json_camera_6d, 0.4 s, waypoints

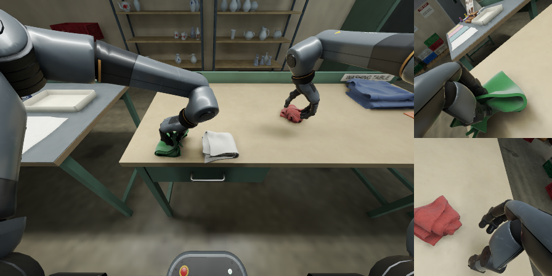R 377 -126 589, -10 51 86, 88 45 -17, 55, tips 17 11 124, 27 82 125, 6 82 125, -16 82 121. L -126 2 542, -10 63 77, 98 19 -3, 5, tips 16 -33 123, 24 -54 126, 6 -55 125, -13 -49 120. Base. Head 0 45. Camera 1238, 0 -71 -71
{"right": {"position": [0.377, -0.126, 0.589], "rotation": [0.470, -0.734, 0.491, 0.877, 0.450, -0.167], "gripper": 0.055, "thumb": [0.017, 0.011, 0.124], "index": [0.027, 0.082, 0.125], "middle": [0.006, 0.082, 0.125], "ring": [-0.016, 0.082, 0.121]}, "left": {"position": [-0.126, 0.002, 0.542], "rotation": [0.162, -0.751, 0.640, 0.982, 0.186, -0.030], "gripper": 0.005, "thumb": [0.016, -0.033, 0.123], "index": [0.024, -0.054, 0.126], "middle": [0.006, -0.055, 0.125], "ring": [-0.013, -0.049, 0.120]}, "base": [0.000, 0.000, 0.000], "head": [0.002, 0.787]}

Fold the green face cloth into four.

{"right": {"position": [0.377, -0.126, 0.589], "rotation": [0.470, -0.734, 0.491, 0.877, 0.450, -0.167], "gripper": 0.054, "thumb": [0.017, 0.011, 0.124], "index": [0.026, 0.083, 0.124], "middle": [0.006, 0.082, 0.125], "ring": [-0.016, 0.082, 0.121]}, "left": {"position": [-0.126, 0.012, 0.554], "rotation": [0.141, -0.760, 0.635, 0.979, 0.202, 0.025], "gripper": 0.000, "thumb": [0.021, -0.070, 0.106], "index": [0.022, -0.030, 0.115], "middle": [0.006, -0.044, 0.119], "ring": [-0.012, -0.047, 0.119]}, "base": [0.000, 0.000, 0.000], "head": [0.002, 0.786]}
